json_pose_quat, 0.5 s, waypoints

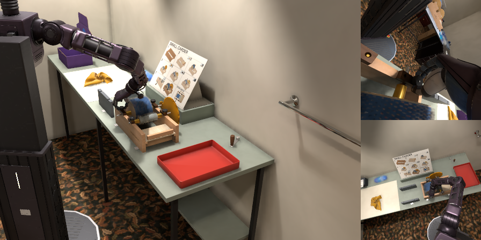R 299 -361 130, 32 11 -94, -31 95 0, 23, tips 13 21 105, 20 55 106, 6 57 105, -8 34 55, -18 33 50. Base. Camera -1387 -793 963, 88 7 -47, 8 -100 1
{"arm": {"position": [0.299, -0.361, 0.130], "rotation": [0.170, -0.152, 0.973, 0.028], "gripper": 0.023, "thumb": [0.013, 0.021, 0.105], "index": [0.020, 0.055, 0.106], "middle": [0.006, 0.057, 0.105], "ring": [-0.008, 0.034, 0.055], "little": [-0.018, 0.033, 0.050]}, "base": [0.000, 0.000, 0.000]}

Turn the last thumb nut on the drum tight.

{"arm": {"position": [0.299, -0.361, 0.129], "rotation": [0.170, 0.218, 0.960, -0.039], "gripper": 0.007, "thumb": [0.015, 0.029, 0.103], "index": [0.019, 0.051, 0.104], "middle": [0.005, 0.050, 0.103], "ring": [-0.009, 0.034, 0.052], "little": [-0.018, 0.033, 0.047]}}
